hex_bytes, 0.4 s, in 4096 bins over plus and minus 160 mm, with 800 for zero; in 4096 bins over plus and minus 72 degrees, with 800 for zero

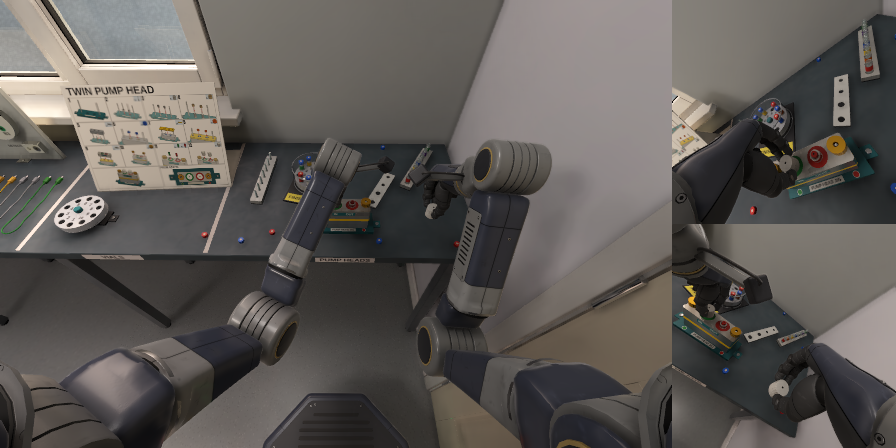R 206 443 390, 0 100 0, -1 0 100, 18, tips 14 30 124, 24 62 126, 6 63 125, -10 43 56, -22 41 51. L -1 525 494, -1 100 -1, 15 -1 -99, 18, tips 16 -30 124, 24 -63 125, 6 -63 125, -10 -40 64, -21 -39 58. Base. Head 0 52. Camera 636, 0 79 61, 100 0 0

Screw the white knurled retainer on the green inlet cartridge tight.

804802800800800800F848008008008008008008008008008008008008008008008028037FB801808C97F6E8067F480080081380B80080F7FE8027FE7DE80B7F27D7800800800800800
